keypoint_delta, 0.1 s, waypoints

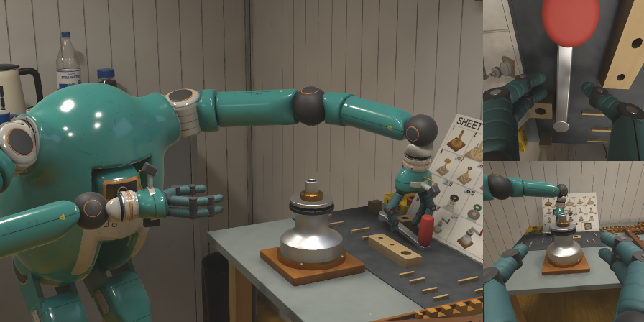R -77 470 1453, 94 1 35, 35 -1 -94, 95, tips 0 -57 146, 12 56 146, -12 55 146. L 376 615 1669, -6 99 15, -92 0 -39, 46, tips 0 33 146, 12 -31 147, -12 -30 147. Base. Camera 659, 0 26 96, 100 2 0

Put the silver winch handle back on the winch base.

R500500500498498505501499497t500500500i500500500m500501500 L500514500505500502495500498t500498499i500502499m500502499 B500500500
